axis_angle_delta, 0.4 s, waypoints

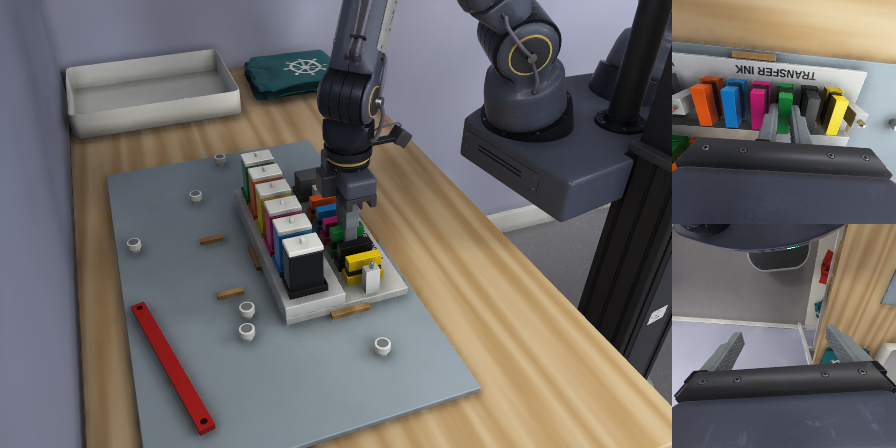R 307 26 382, 0 0 -100, 0 100 0, 110. L 11 553 66, 0 0 -100, -99 16 0, 15. Base. Camera -651 952 644, 70 -40 -59, -50 -87 0

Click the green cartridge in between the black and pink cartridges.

right position: 0.0 -0.1 0.0
left position: 0.0 -0.2 -1.7; rotation: -0.07 0.83 0.55 0.1; gripper: 0.6
base: 0.0 0.0 0.0
